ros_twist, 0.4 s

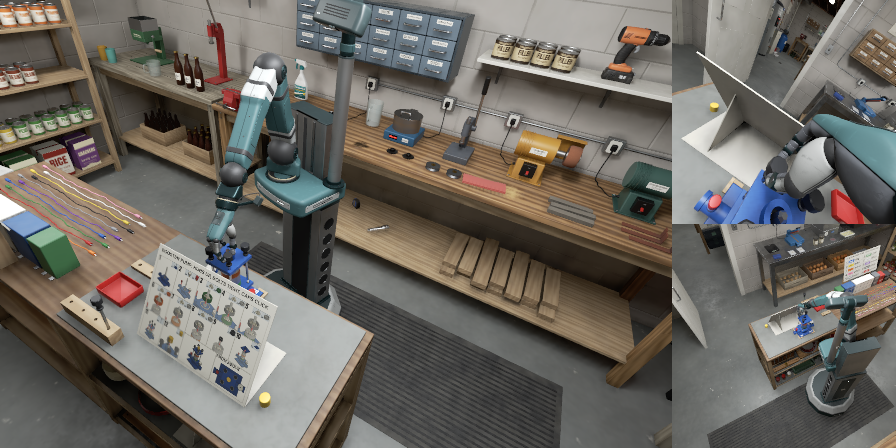R 484 273 257, -5 18 -98, 96 27 0, 13, tips 16 27 125, 15 64 126, 7 45 63. Base. Camera 857 1003 1008, -60 -52 -61, -70 70 9

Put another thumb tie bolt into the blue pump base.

twist: {linear: {x: 0.001, y: 0.001, z: -0.030}, angular: {x: 0.00, y: 0.00, z: 0.00}}
gripper: {position: 0.000}
thumb: {thumb_x: 0.000, thumb_y: 0.000, thumb_z: 0.000}
index: {index_x: 0.000, index_y: 0.000, index_z: 0.000}
middle: {middle_x: 0.000, middle_y: 0.000, middle_z: 0.000}
cmd_vel: {linear: {x: 0.000, y: 0.000}, angular: {z: 0.000}}
